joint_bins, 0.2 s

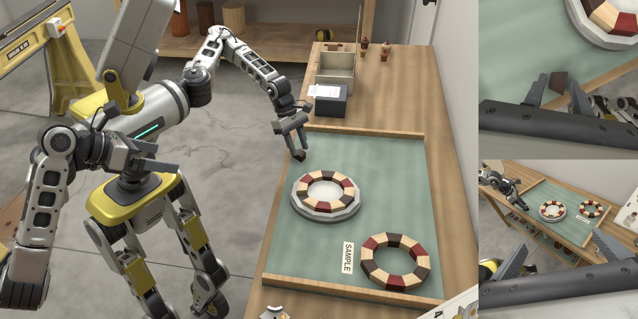R joints 70 42 -14 136 -77 89 10, 302 -84 363, 33 79 -53, 95 -26 20, 110. L joints 85 126 -103 134 -100 50 2, 260 439 48, 44 -6 -90, -13 -99 0, 40. Torso joints 425. Base. Camera 945 -462 925, -57 53 -63, 72 69 -7

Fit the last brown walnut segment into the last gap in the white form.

128 128 128 128 128 128 128 255 131 126 122 126 124 126 128 92 128 128 128 128
